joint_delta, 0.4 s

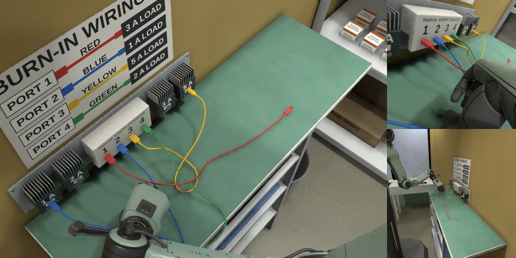R joints 19 10 95 -44 -102 101, 485 -299 27, 16 -20 -97, -59 -81 7, 7, tips 22 38 129, 24 75 131, 8 53 90, -14 48 80. Torso joints 710. Base. Camera 443 101 928, -12 -55 -82, -98 21 0

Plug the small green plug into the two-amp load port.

R509522441518508500501t500500500i500500500m500500500r500500500 B500500500
